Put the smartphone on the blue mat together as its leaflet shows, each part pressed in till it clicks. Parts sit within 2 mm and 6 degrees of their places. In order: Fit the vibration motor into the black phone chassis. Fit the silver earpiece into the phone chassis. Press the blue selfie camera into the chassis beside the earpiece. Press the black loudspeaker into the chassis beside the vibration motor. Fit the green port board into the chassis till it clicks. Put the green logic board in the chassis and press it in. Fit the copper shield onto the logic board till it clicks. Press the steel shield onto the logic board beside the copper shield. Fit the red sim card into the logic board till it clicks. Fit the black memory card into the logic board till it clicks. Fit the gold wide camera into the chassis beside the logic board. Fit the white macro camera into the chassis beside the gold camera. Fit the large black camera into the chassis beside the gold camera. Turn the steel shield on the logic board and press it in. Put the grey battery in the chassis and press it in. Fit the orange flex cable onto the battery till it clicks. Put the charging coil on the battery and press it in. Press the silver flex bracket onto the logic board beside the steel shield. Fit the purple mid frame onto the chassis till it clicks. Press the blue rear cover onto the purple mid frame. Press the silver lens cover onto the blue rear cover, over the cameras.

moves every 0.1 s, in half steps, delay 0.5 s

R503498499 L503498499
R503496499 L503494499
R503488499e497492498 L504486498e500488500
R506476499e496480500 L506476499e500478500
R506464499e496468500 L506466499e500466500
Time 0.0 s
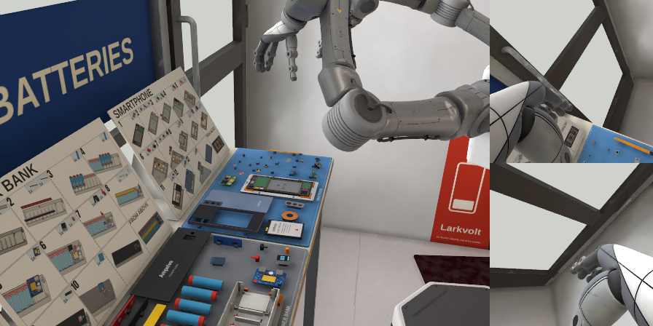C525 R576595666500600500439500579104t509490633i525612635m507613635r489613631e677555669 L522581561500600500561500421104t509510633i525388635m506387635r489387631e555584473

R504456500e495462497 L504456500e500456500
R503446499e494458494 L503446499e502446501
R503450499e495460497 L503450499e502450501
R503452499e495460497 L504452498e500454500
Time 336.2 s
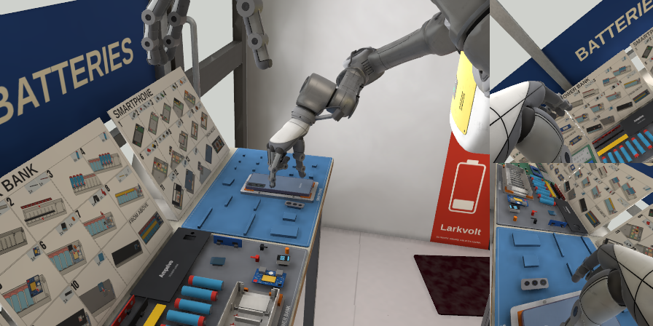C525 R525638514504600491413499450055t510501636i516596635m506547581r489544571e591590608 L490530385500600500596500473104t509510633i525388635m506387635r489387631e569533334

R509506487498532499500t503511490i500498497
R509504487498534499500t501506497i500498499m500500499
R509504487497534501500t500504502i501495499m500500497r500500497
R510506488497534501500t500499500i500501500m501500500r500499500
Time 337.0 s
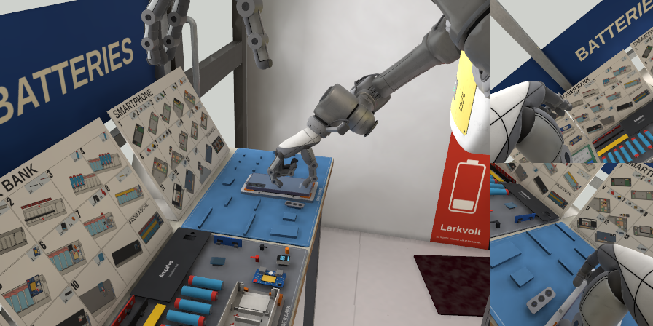C525 R528640508500599486400499498032t514517626i516582624m506547580r489544571e594609594 L490530385500600500596500473104t509510633i525388635m506387635r489387631e569533334

R508510488498530499500e500526452
R506506494500520500500e501516469
hold
hold
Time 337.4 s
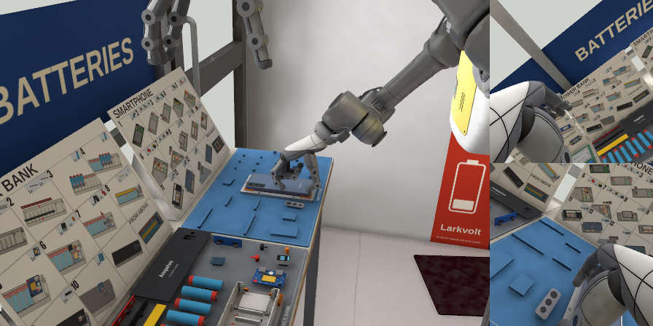C525 R529642505495599484402499522032t514517625i516582624m507547580r489544572e595617585 L490530385500600500596500473104t509510633i525388635m506387635r489387631e569533334

hold
R498504492
R495510482
R494512480500498500500
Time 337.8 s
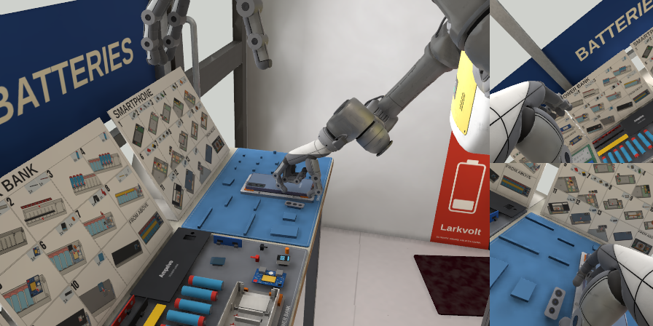C525 R530643503492598484408499539031t514518623i516583624m506547580r489544572e596622576 L490530385500600500596500473104t509510633i525388635m506387635r489387631e569533334

R496514483
R499512490
R501510498
R501508503
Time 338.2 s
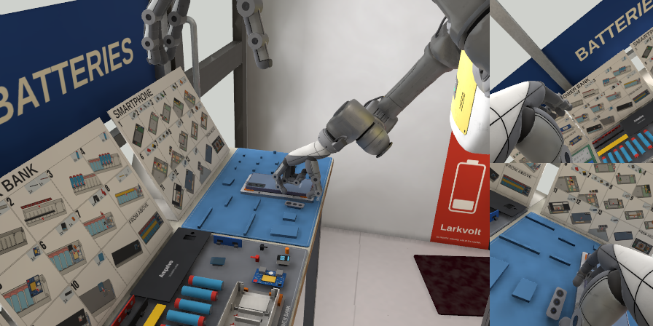C525 R530644502492599485408499539031t514518623i516583624m506547580r489544572e595622576 L490530385500600500596500473104t509510633i525388635m506387635r489387631e569533334

R503506502
hold
R502500501
Rt500501499i500498500
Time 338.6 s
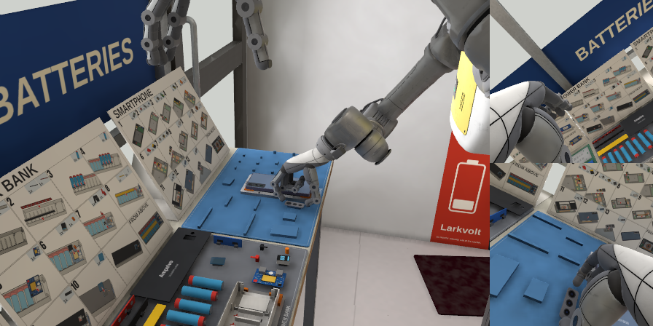C525 R528647499493599485408499538031t514518623i516583624m506547580r489544572e595623572 L490530385500600500596500473104t509510633i525388635m506387635r489387631e569533334

Rt501504499i501495500
hold
Rt501504500i501496500
Rt500498500i500499499
Rt500501500i500496499m500500499r500500498
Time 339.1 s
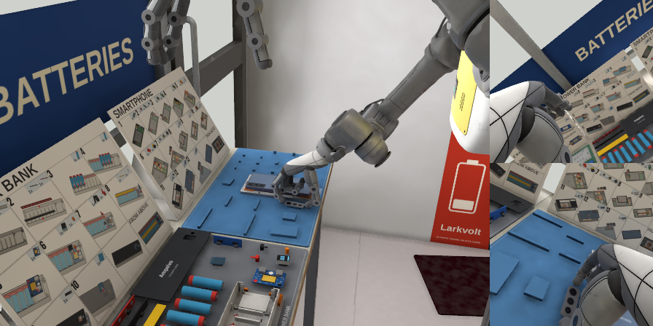C525 R528648499492599485408499538031t514518623i516583624m506547580r489544572e595624573 L490530385500600500596500473104t509510633i525388635m506387635r489387631e569533334

Rm500500496r500500497
Rt500503499i500496499r500500497
Rt500504499m500500497r500500497
Ri500497499m500500497r500500497
Rt500503500m500500497r500500497
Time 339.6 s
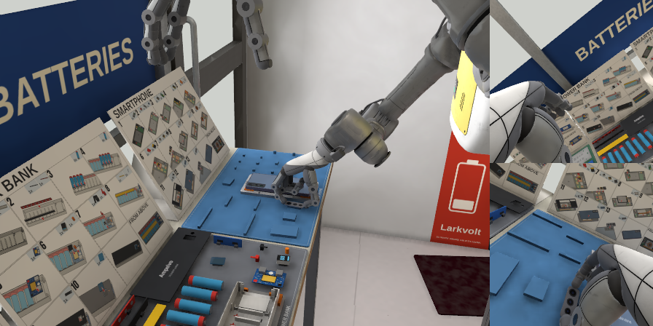C525 R528648499492599485408499538027t515520622i517579623m506547580r489544572e595624573 L490530385500600500596500473104t509510633i525388635m506387635r489387631e569533334

R502496501t500503500m500500497r500501498
R502494501t500503500r500501498
R503492499
R504490500
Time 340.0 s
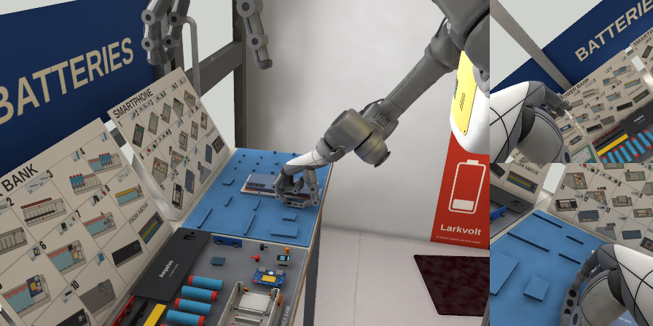C525 R528648499492599485408499538025t515521622i517577623m506547576r489544568e595624573 L490530385500600500596500473104t509510633i525388635m506387635r489387631e569533334

R503488502
R501486503
R502486501
R502486501
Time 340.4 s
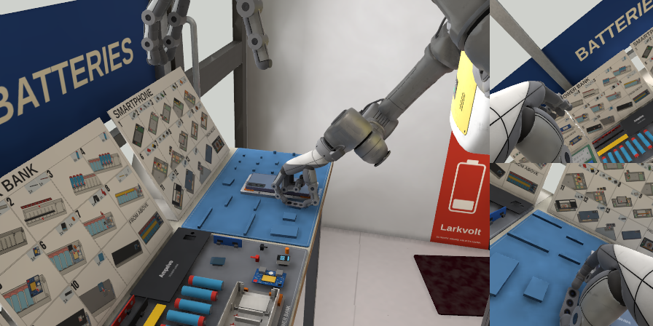C525 R528648499493599485408499538025t515521622i517577623m507547573r489545565e595624573 L490530385500600500596500473104t509510633i525388635m506387635r489387631e569533334

R502490501
hold
R503498502
hold
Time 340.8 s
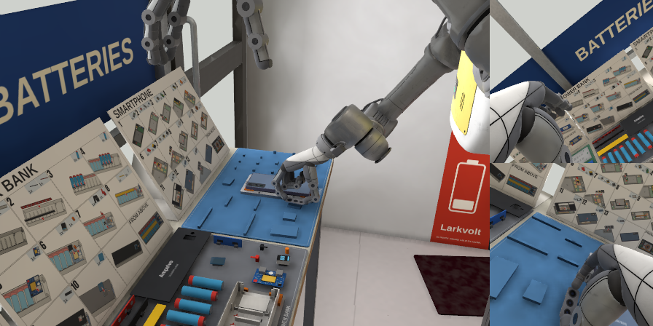C525 R528645499492599485408499538025t515521622i517577623m507547573r489545564e594623572 L490530385500600500596500473104t509510633i525388635m506387635r489387631e569533334

R501498503
R495492508e490490508
R485486516500498500500e486486515
R469488530500496500500e487480525
R456492543499496502500e487476535
R443496556499494502500e489468543
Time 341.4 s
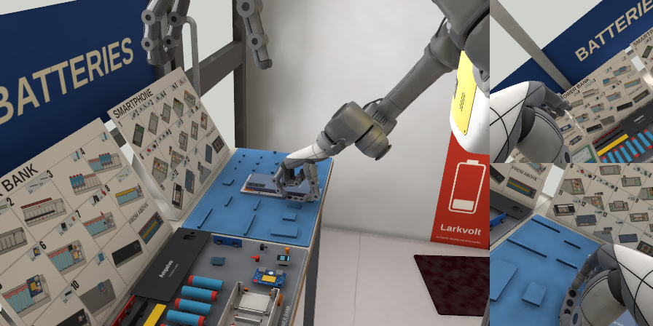C525 R528644499492599485408499538025t515521622i517577623m507547573r489545564e594623572 L490530385500600500596500473104t509510633i525388635m506387635r489387631e569533334

R434498562500494500500e488466545
R436498559500494500500e490466538
R446498551499494502500e492472531
R461502539e495480523
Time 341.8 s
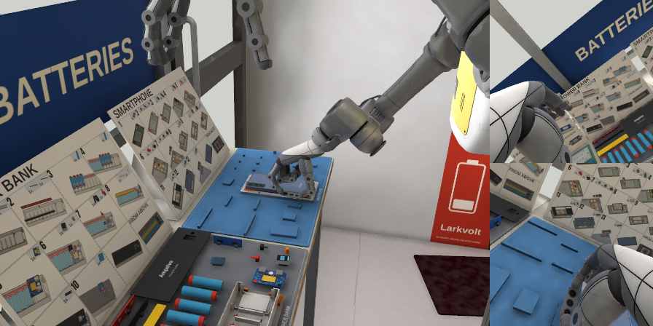C525 R523642503493599485407499537025t515521622i517577623m507547573r489545564e591619577 L490530385500600500596500473104t509510633i525388635m506387635r489387631e569533334

R475506527499498502500
R489506514
R497506505
R502508501
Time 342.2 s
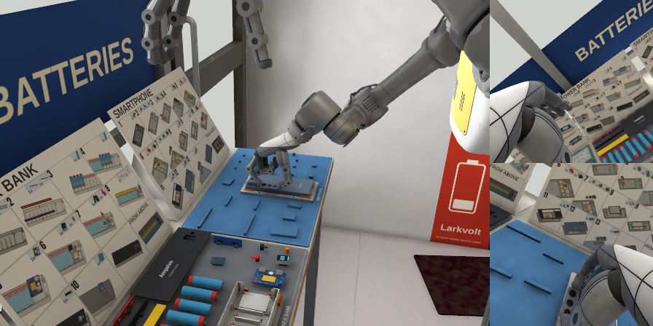C525 R511642514494599484406499533025t515521622i517577623m507547573r489545564e589614584 L490530385500600500596500473104t509510633i525388635m506387635r489387631e569533334

R503508499
hold
Rt499502500
R503500502t500501500i500499500
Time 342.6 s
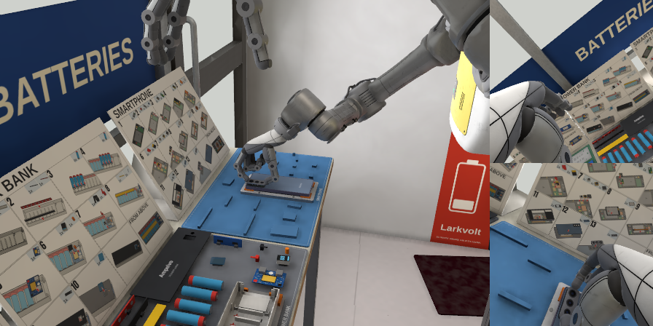C525 R505643520494598484405499531025t515521622i517577623m507547573r489545564e589611587 L490530385500600500596500473104t509510633i525388635m506387635r489387631e569533334

Rt500499500i500501500
hold
Rt500498500i500502500
hold
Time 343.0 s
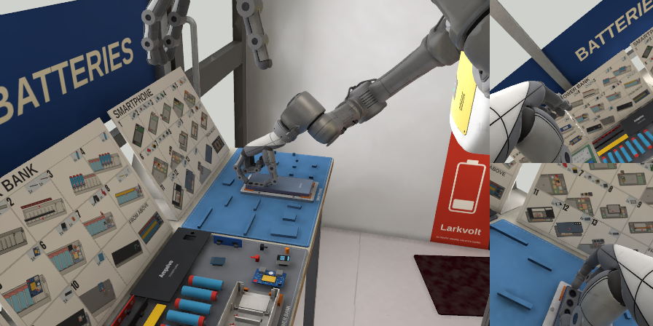C525 R505645520494598484405499531025t515521622i517577623m507547573r489545564e589612587 L490530385500600500596500473104t509510633i525388635m506387635r489387631e569533334

Rt499496502i499504500
Rt499496503
Rt499495503
Rt499494503
hold
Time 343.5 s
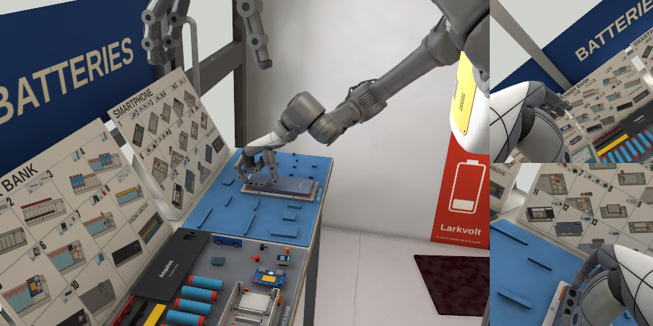C525 R505645520494598484405499531026t515520622i517578623m507547573r489545564e590612587 L490530385500600500596500473104t509510633i525388635m506387635r489387631e569533334

R504500500t499493502
R504498500t499492502
R504494500
R503490502t499494501
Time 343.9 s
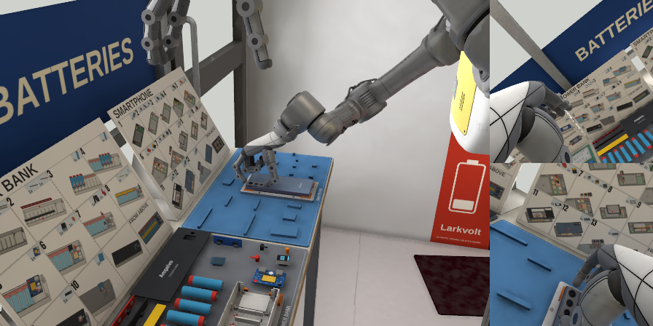C525 R505645520494598484405499531029t514520624i517581623m507547573r489545564e589611587 L490530385500600500596500473104t509510633i525388635m506387635r489387631e569533334

R505484510t499496500
R507480519t501503498i500502501m500500502r500499502
R508484522t501506497m500500505r500499504
R507490519m500500506r500499505
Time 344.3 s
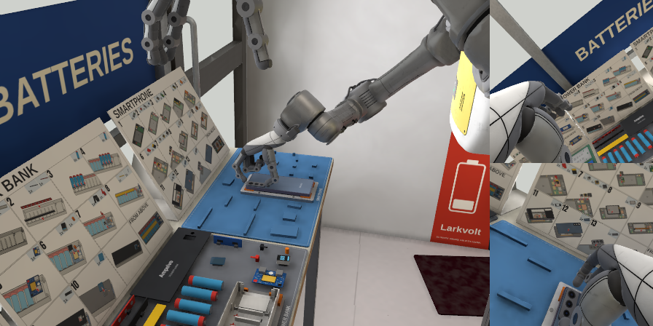C525 R505644520494598484405499531031t514517625i516582623m507547573r489545564e589611587 L490530385500600500596500473104t509510633i525388635m506387635r489387631e569533334

Rr500500504
Rr500500503
Rm500500501
Rm500500501
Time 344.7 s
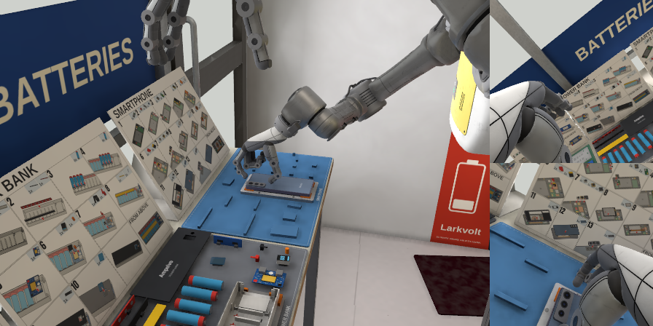C525 R505641522494598484405499531037t513512626i516582623m507547573r489544565e590610589 L490530385500600500596500473104t509510633i525388635m506387635r489387631e569533334

Rt500501499i500498499
R504500498t501505499i501495499
R502502494t502508499i501491500
R500504488t502511500i501490501
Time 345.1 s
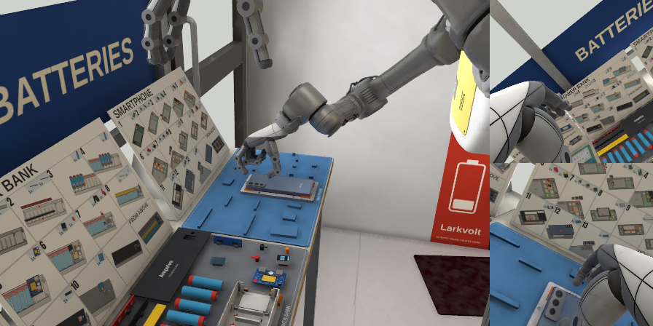C525 R506640524493598484405499531032t514517623i516583624m507547579r489544570e591610591 L490530385500600500596500473104t509510633i525388635m506387635r489387631e569533334

R500506486i500496500
R500506488t500502500i500496500
R501506491t500503500
R502506494t500501499i501496499m500500499
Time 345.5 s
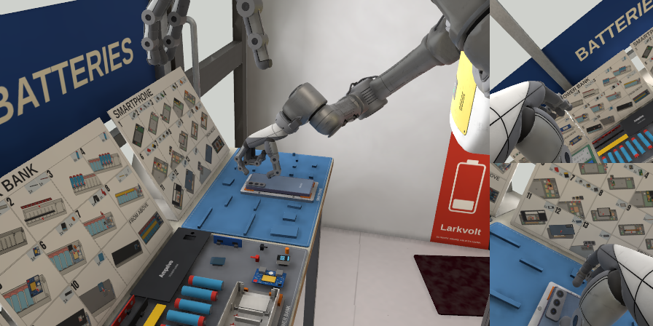C525 R506641523494598484405499531028t515520622i517580623m506547580r489544571e591610590 L490530385500600500596500473104t509510633i525388635m506387635r489387631e569533334

R501506498t500501500i500499500m500500501
R502506501t500501500i500498500m500500501
R502504501t500503499i500497499m500500498r500500498
R502506501t500501500i500499500m500501500r500500501
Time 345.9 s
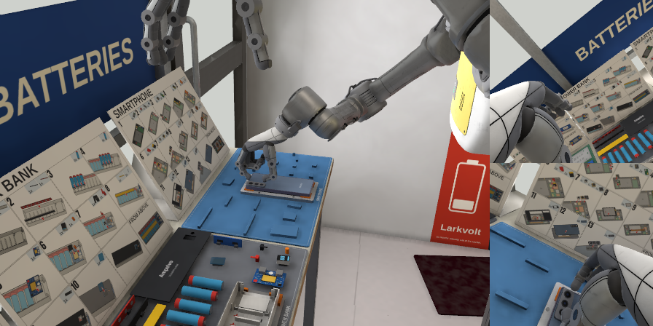C525 R506642521494598484405499531016t516528622i517573624m507547580r489544571e590611588 L490530385500600500596500473104t509510633i525388635m506387635r489387631e569533334

R502508501m500500501r500500501
R504508500m500500502
R504512500i500502501
R503516502
